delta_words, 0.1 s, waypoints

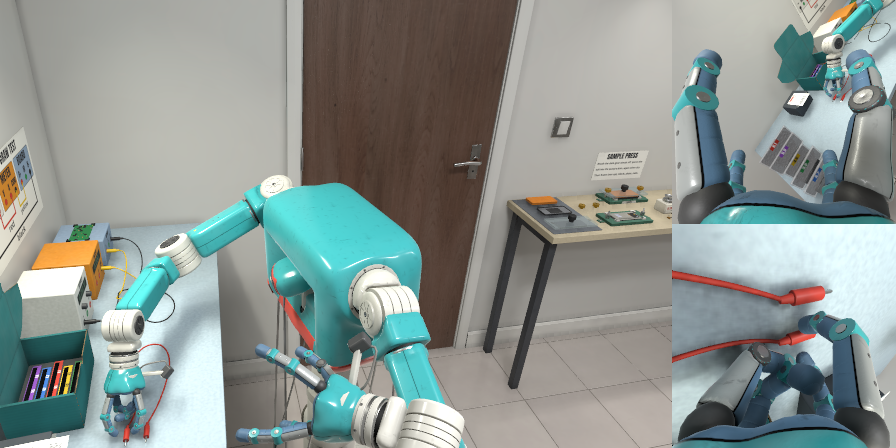R -413 904 766, 7 87 -49, -50 -40 -77, 0, tips 0 19 94, 26 0 123, 0 26 123, 19 0 71. L -60 519 504, -88 15 45, 43 -13 89, 126, tips 0 73 123, 73 0 123, 0 -73 123, -73 0 123. Base. Camera 914, 2 46 89, 100 -4 0

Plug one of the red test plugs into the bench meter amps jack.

R right 1 down 6 tipaway 0 open 1t500505492i500500499m500500500r498500509 L right 0 B500500500
